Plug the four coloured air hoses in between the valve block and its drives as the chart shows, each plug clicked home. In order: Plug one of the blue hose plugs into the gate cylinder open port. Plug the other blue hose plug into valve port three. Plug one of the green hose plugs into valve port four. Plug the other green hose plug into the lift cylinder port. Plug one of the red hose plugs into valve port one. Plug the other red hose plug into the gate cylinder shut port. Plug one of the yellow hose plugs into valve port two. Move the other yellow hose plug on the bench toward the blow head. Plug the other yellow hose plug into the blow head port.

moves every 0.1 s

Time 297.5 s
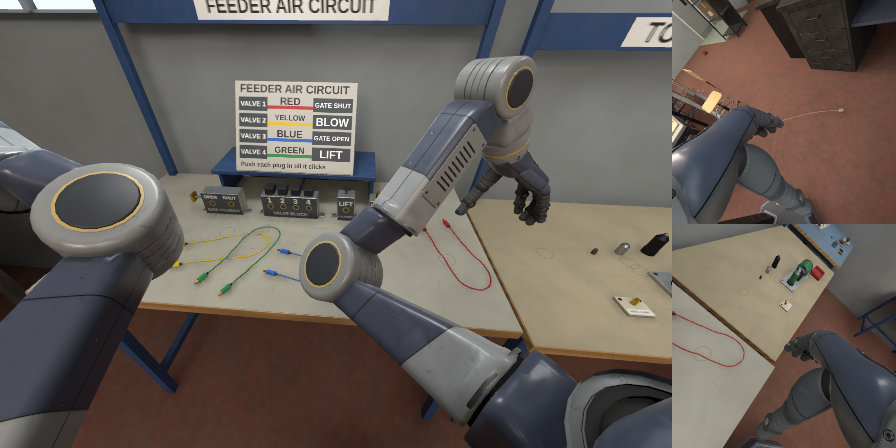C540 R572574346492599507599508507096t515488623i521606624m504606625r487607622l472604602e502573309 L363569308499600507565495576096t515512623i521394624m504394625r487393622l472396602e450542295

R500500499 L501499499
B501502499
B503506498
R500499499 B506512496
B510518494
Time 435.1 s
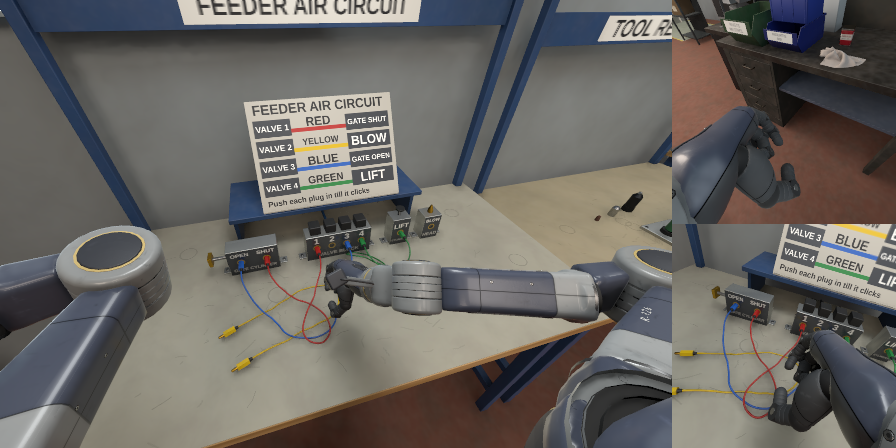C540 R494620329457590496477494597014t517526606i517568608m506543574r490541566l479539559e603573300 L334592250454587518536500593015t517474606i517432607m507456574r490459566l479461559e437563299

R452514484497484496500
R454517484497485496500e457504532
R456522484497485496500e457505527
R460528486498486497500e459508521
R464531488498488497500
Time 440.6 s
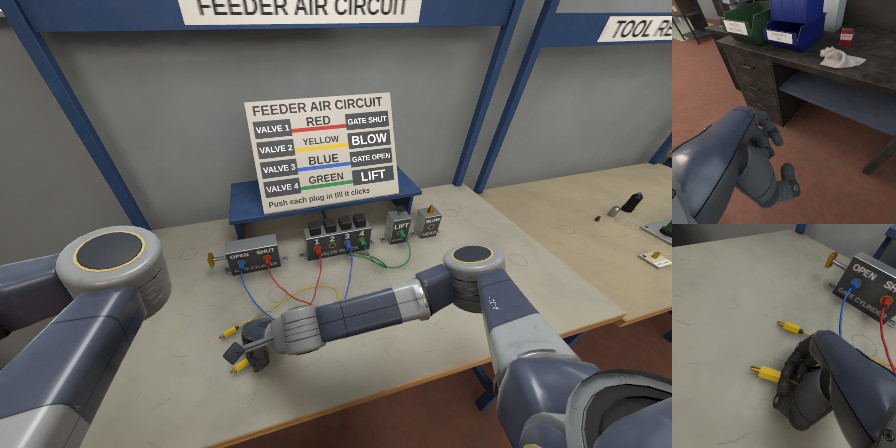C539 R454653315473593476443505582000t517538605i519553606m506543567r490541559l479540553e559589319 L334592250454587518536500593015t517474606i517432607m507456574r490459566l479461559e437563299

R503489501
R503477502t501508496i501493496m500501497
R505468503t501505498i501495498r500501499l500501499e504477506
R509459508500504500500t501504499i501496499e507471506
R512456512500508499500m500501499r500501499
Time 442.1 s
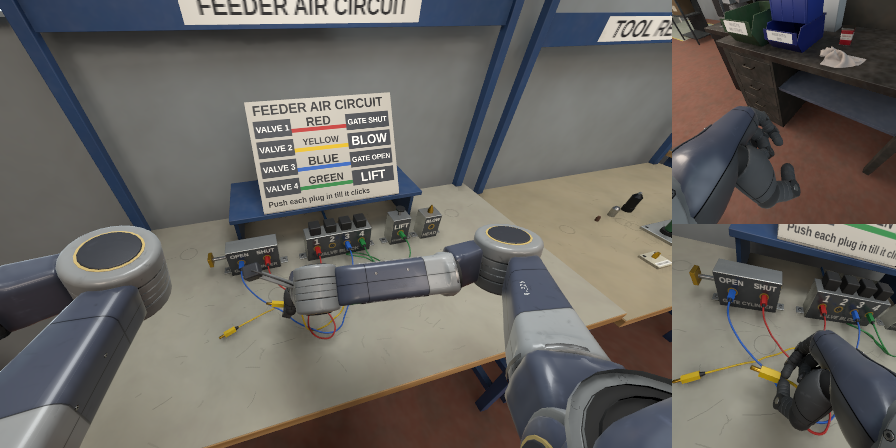C540 R474633336464593495511509599000t517537606i519553608m506545562r490543556l478542551e568579320 L334592250454587518536500593015t517474606i517432607m507456574r490459566l479461559e437563298

R516501515500519500500e498503500
R516501515500519500500e497500501
R516501515499518500500
R516501515499518500500
R517502515499519500500
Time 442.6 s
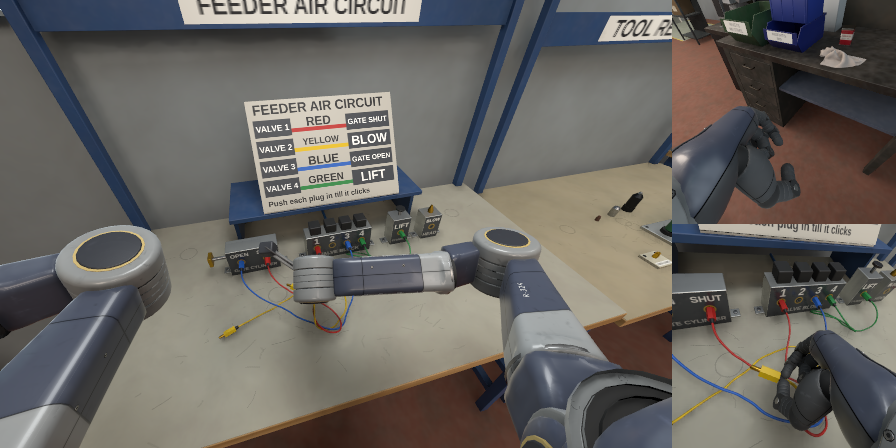C540 R483633345464593507545511589000t517537607i519553608m506545562r490543556l478542551e567581320 L334592250454587518536500593015t517474606i517432607m507456574r490459566l479461559e437563298

R516502514499519500500
R516501515499519500500e495501501
R516501515499519500500
R516501515500518500500
R516501515500518500500
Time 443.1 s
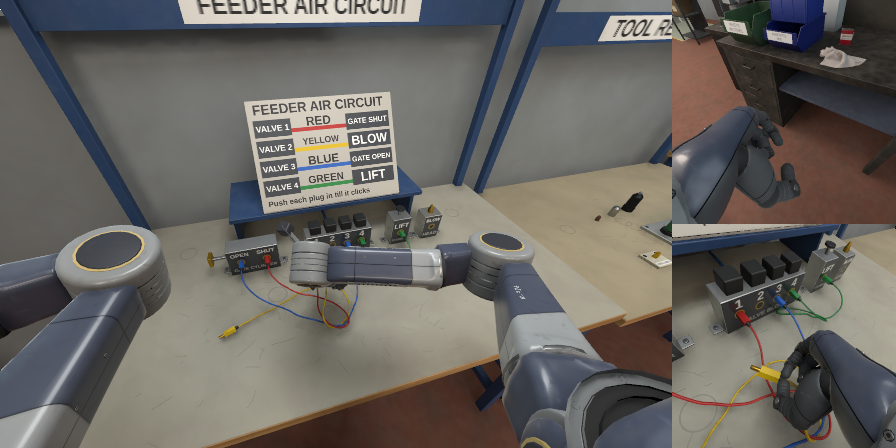C540 R492634354468593518573512567000t517537607i519553608m506545562r490543556l478542551e565583320 L334592250454587518536500593015t517474606i517432607m507456574r490459566l479461559e437563298

R516501515499519500500
R515502514499519501500e494501501
R515501515500518501500
R516501516500518500500
R516502515499518501500
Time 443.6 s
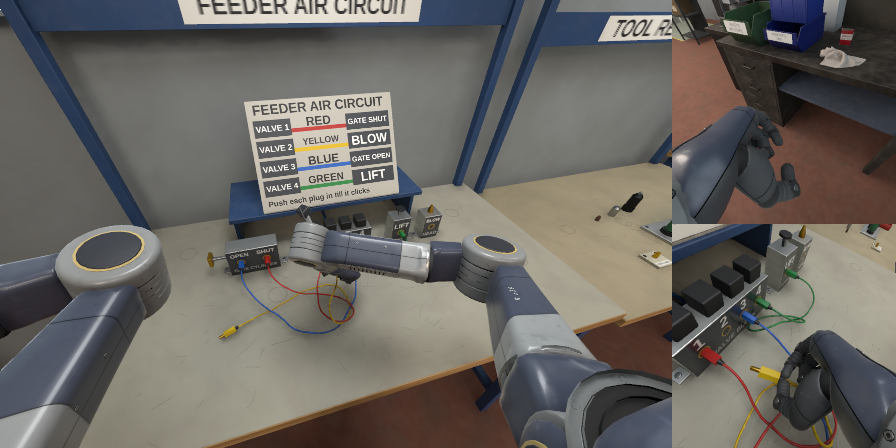C540 R500635363475593526592514537000t517537607i519553608m506545562r490543556l478542551e563585320 L334592250454587518536500593015t517474606i517432607m507456574r490459566l479461559e437563298

R515503515500518501500
R512508515500515500500
R509513515500513500500
R506515514500510501500e491503500
R504513511500506501500
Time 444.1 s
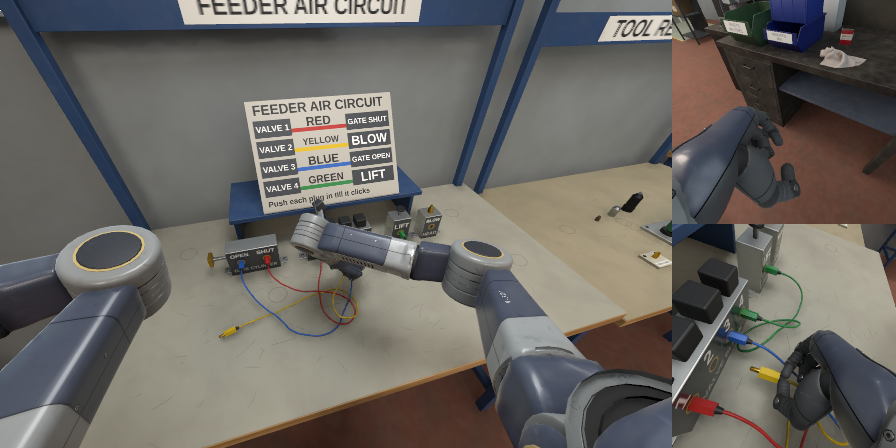C540 R506642372481593531598516513000t517537606i519553608m506545562r490543556l478542551e559588320 L334592250454587518536500593015t517474606i517432607m507456574r490459566l479461559e437563298

R503507506501503500500t501506497
R501502501
hold
hold
R499499502500499500500
R497499505499498500500
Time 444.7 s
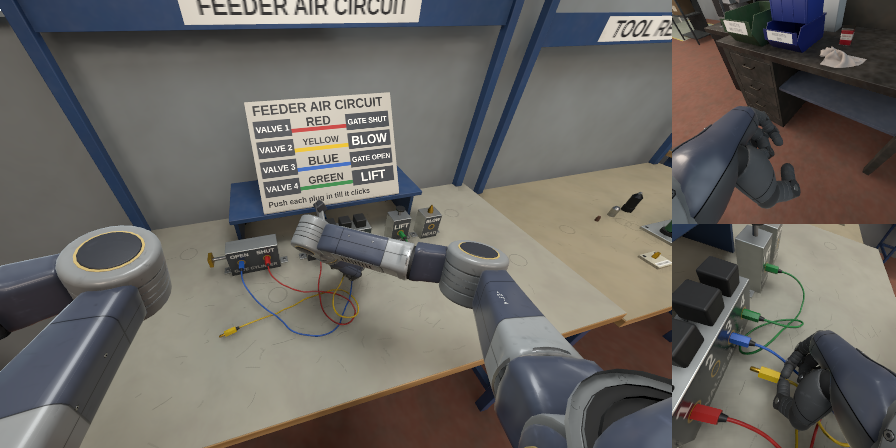C540 R506643373481593532598515512000t517537606i519553608m506545562r490543556l478542551e557588320 L334592250454587518536500593015t517474606i517432607m507456574r490459566l479461559e437563298

R494499508499497500500
R493499510499497500500
R494499510500497501500
R495498509500497501500
R497498508
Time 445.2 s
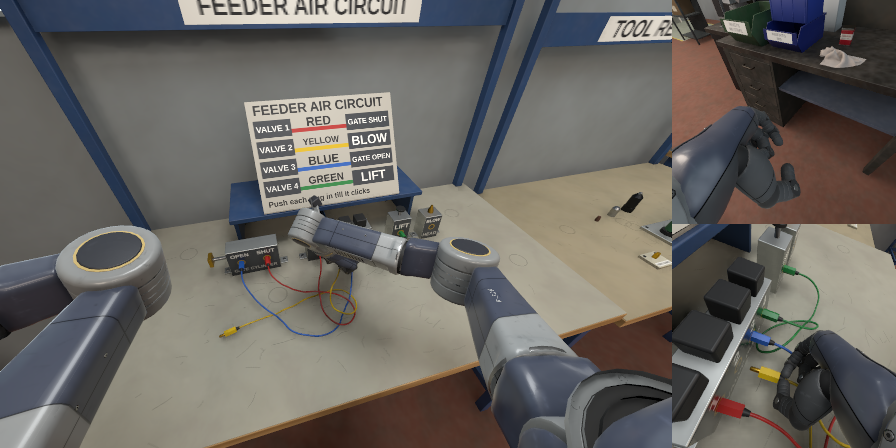C540 R502643378479593529597516517000t517537606i519553608m506545562r490543556l478542551e553587321 L334592250454587518536500593015t517474606i517432607m507456574r490459566l479461559e437563298

R498499506
R499500504
R499500504
R499499504
R500499503
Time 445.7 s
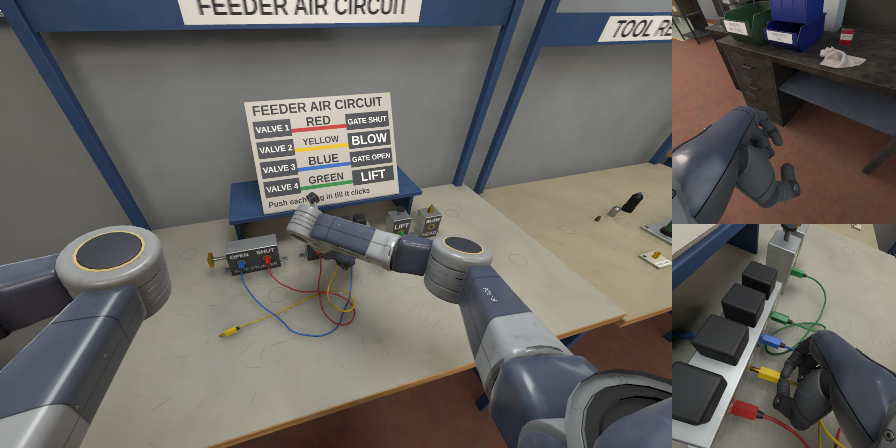C540 R501643382479593529597516518000t517537606i519553608m506545562r490543556l478542551e551586321 L334592250454587518536500593015t517474606i517432607m507456574r490459566l479461559e437563298

R500499503
R499499503
Ri501494497
R500500502t502507496
Rt502508496i502492496
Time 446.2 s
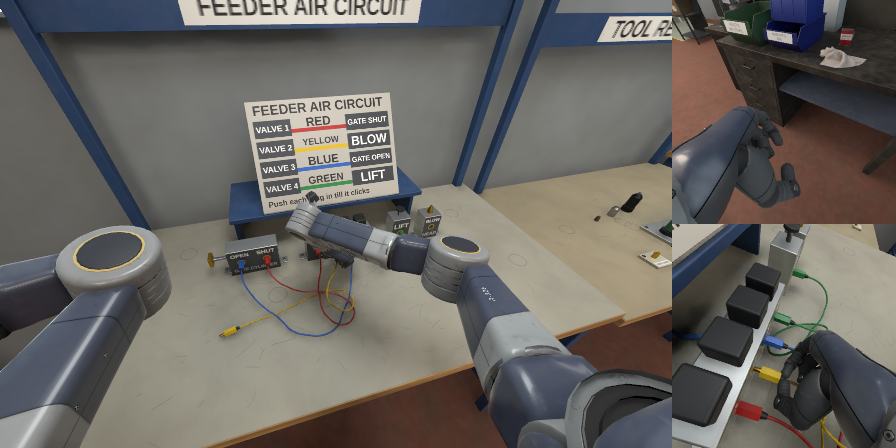C539 R501643383479593529597516518000t517537606i519553608m506545562r490543556l478542551e550586322 L334592250454587518536500593015t517474606i517432607m507456574r490459566l479461559e437563299

Rt502509495i502491495
Rt502511494i501490494
R500498502
R499496503
R497496505
